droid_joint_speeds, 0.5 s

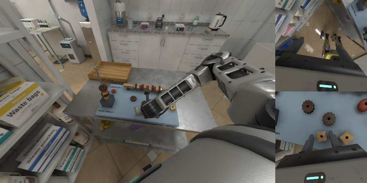R joints 76 48 -120 128 -157 76 112, 375 -197 59, 52 -11 -85, -19 -98 1, 50. L joints -6 124 35 120 133 -93 44, 299 271 421, 0 0 -100, 0 -100 0, 110. Torso joints 451. Head -26 47. Camera 112 -35 545, 62 -30 -73, -44 -90 0

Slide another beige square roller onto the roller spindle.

[-0.06, -0.03, -0.01, -0.09, -0.05, -0.05, 0.01, 0.55, 0.00, 0.00, 0.00, 0.00, 0.00, 0.00, 0.00, 0.00, 0.000, 0.00, 0.00]
